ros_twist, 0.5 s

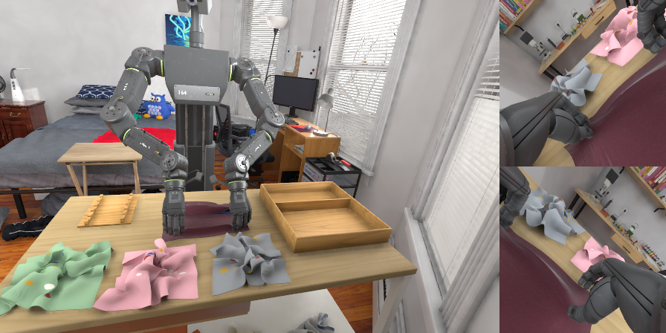R 604 -81 23, -1 0 -100, 100 0 -1, 35, tips 13 16 104, 18 63 105, 4 65 105, -11 64 102, -23 66 92. L 608 93 13, -1 1 -100, -100 0 1, 0, tips 13 -32 105, 18 -44 106, 4 -41 106, -11 -38 102, -23 -40 92. Base. Camera 1273 -71 499, -89 26 -37, 25 96 8

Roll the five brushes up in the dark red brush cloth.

right_twist: {linear: {x: -0.009, y: 0.022, z: -0.016}, angular: {x: 0.00, y: 0.00, z: 0.00}}
right_gripper: {position: 0.036}
right_thumb: {thumb_x: 0.001, thumb_y: 0.001, thumb_z: -0.001}
right_index: {index_x: 0.000, index_y: 0.001, index_z: -0.001}
right_middle: {middle_x: 0.000, middle_y: 0.000, middle_z: 0.000}
right_ring: {ring_x: 0.000, ring_y: 0.000, ring_z: 0.000}
right_little: {little_x: 0.000, little_y: 0.000, little_z: 0.000}
left_twist: {linear: {x: 0.000, y: 0.000, z: 0.000}, angular: {x: 0.00, y: 0.00, z: 0.00}}
left_gripper: {position: 0.000}
left_thumb: {thumb_x: 0.000, thumb_y: 0.000, thumb_z: 0.000}
left_index: {index_x: 0.000, index_y: 0.000, index_z: 0.000}
left_middle: {middle_x: 0.000, middle_y: 0.000, middle_z: 0.000}
left_ring: {ring_x: 0.000, ring_y: 0.000, ring_z: 0.000}
left_little: {little_x: 0.000, little_y: 0.000, little_z: 0.000}
cmd_vel: {linear: {x: 0.000, y: 0.000}, angular: {z: 0.000}}
